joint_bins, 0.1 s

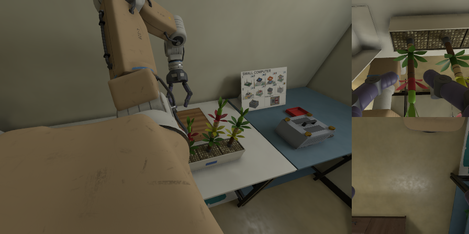R joints 126 22 -103 104 -84 32 80, 366 -181 307, 0 0 -100, 0 100 0, 126, tips 0 -74 146, 0 74 147. L joints 15 133 -48 101 -52 66 -89, 161 529 292, 1 -50 -87, 100 3 0, 30, tips 0 24 146, 0 -23 146. Torso joints 517. Base. Head 77 40. Camera 38 85 615, 17 74 -65, 97 -23 0

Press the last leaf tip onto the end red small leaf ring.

done
